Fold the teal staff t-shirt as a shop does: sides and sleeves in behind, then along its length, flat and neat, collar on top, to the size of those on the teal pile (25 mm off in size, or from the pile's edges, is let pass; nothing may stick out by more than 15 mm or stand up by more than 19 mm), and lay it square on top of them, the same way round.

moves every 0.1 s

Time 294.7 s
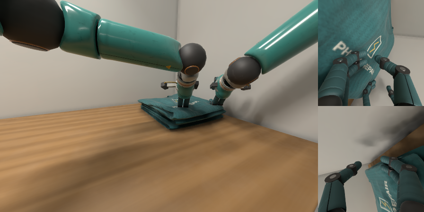C515 R560522380514540590494592460043t500469645i512530647m488530646e594449290 L522525371510559580507419558015t500517645i512484647m488485646e446478301 E500515

R501509500 L500508500e502500499
R501508500 L500507500e502500499
Ri500501500 L500506500m500498501
R501507501i500502500m500504501 L500506501
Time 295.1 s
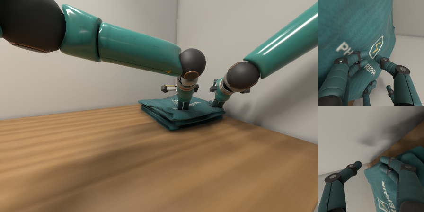C515 R560524380514540590494592460040t500469645i512528647m488526646e594451290 L522527370510558581507419558013t500517645i512487646m488487646e446479300 E500515

Rm500506501 Li500495501m500496501
R501505501m500507501
Ri500503500m500508501 Li500494501m500495501
Rm500509501 Li500493502m500494502
Ri500504499m500510501 L500505501i500492502
Rm500510501 Lm500493502
Ri500504500m500511501 Li500492502
Li500491502m500493502
Ri500504501m500511501
Ri500504501m500511501 Li500491502m500493502
Rm500511501 Li500491502
Rm500511501 Lm500493501
Rm500511501 Li500491502
Rm500512501 Li500490502m500493501
hold
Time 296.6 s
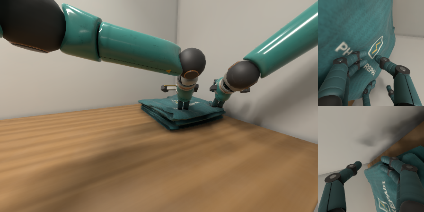C515 R560524380514540590494592460043t500469645i512531647m488529647e594450290 L522526371510558581507419558015t500517645i512485646m488484646e446479301 E500515

Ri500502500
R501505500 L500505500m500493501
R501502500 L500502500i500490503m500493502
R501498500 L500497500
R501493500i500501500 L500492500
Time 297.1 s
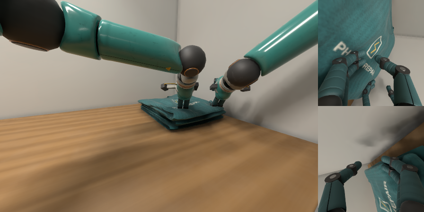C515 R560522380514540590494591460046t500469645i512532647m488533647e594449290 L522525371510559580507419558020t500517645i512480648m488480648e446478300 E500515

R500489500 L500489500i500494501
R500488499i500499500m500505500 L500487500i500498500m500499500
R497488504i500498500m500501499 L498488505i500504499m500504499
R493489513m500494499 L494489512i500507498m500505498
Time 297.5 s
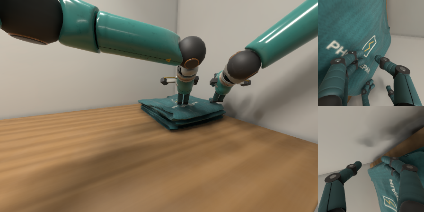C515 R559517381514540590494592460048t500469645i512531647m488539647e595447289 L521520372510559580507419558021t500517645i512478648m488480648e445475301 E500515

R490492519500499500500m500491499 L491492518i500507498m500505498
R489495521e484498508 L490496521m500503499
R488500521 L490500521
R488504521500499500500 L490504521
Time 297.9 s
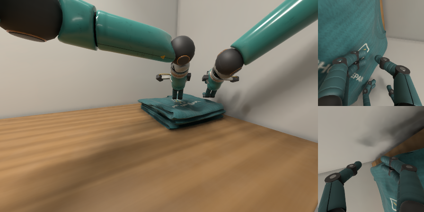C515 R554515390513540591495592460044t500469645i512530647m488531647e588446292 L517518381510559580507419558017t500517645i512483647m488484646e444474301 E500515

R492507517 L492507517
R496510509 L496510509
R498511503 L499511503
R499511501 L500512500
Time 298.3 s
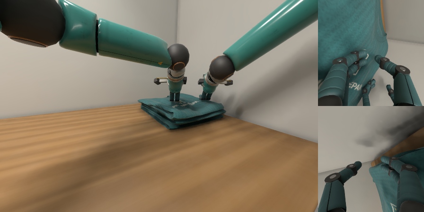C515 R553519394513540591495592460044t500469645i512530647m488531647e584450295 L515522384510559580507419558016t500517645i512484647m488484646e445476301 E500515

R499511500 L500512500
R500512500 L500511500
R501510500 L500509500
R501507500 L500507500
